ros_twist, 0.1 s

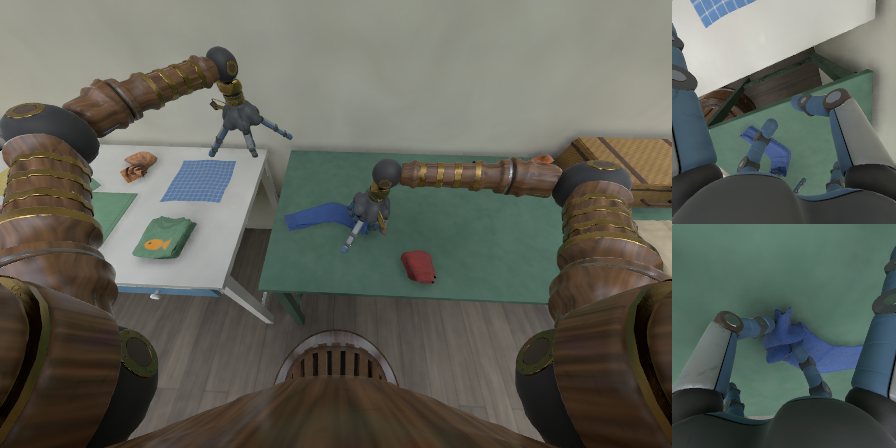R 590 -102 831, 8 13 -99, 52 84 15, 43, tips 0 -31 179, 146 0 158, 0 31 179, -142 0 161. L 827 323 988, 0 0 -100, 94 35 0, 36, tips 0 28 179, 146 0 157, 0 -28 179, -146 0 157. Base. Head 0 56. Camera 109 1 1547, 55 0 -83, 1 -100 0

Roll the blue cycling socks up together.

right_twist: {linear: {x: -0.004, y: -0.007, z: -0.014}, angular: {x: 0.00, y: 0.00, z: 0.00}}
right_gripper: {position: 0.043}
right_thumb: {thumb_x: 0.000, thumb_y: 0.000, thumb_z: 0.000}
right_index: {index_x: 0.000, index_y: 0.000, index_z: 0.000}
right_middle: {middle_x: 0.000, middle_y: 0.000, middle_z: 0.000}
right_ring: {ring_x: 0.000, ring_y: 0.000, ring_z: 0.000}
left_twist: {linear: {x: 0.000, y: 0.000, z: 0.000}, angular: {x: 0.00, y: 0.00, z: 0.00}}
left_gripper: {position: 0.036}
left_thumb: {thumb_x: 0.000, thumb_y: 0.000, thumb_z: 0.000}
left_index: {index_x: 0.000, index_y: 0.000, index_z: 0.000}
left_middle: {middle_x: 0.000, middle_y: 0.000, middle_z: 0.000}
left_ring: {ring_x: 0.000, ring_y: 0.000, ring_z: 0.000}
cmd_vel: {linear: {x: 0.000, y: 0.000}, angular: {z: 0.00}}
head: {pan: 0.00, tilt: 0.00}
